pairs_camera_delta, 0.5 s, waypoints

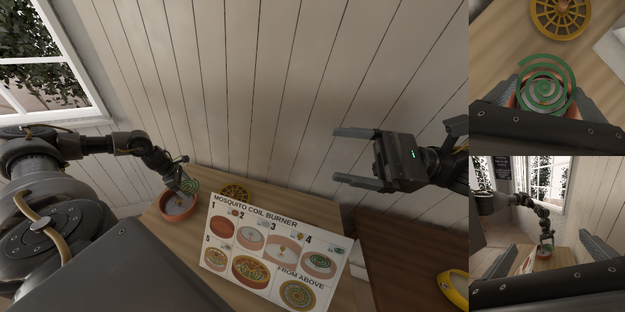R 225 -7 333, -93 -17 32, 32 -81 50, 110. L -219 145 724, 38 66 64, 18 63 -76, 98. Camera 695, 0 -77 -64

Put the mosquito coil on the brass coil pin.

R: position x=+0 y=+0 z=+0 | L: position x=-53 y=+59 z=+19 rotation rx=+0.0 ry=-0.1 rz=+0.1 grip=-3
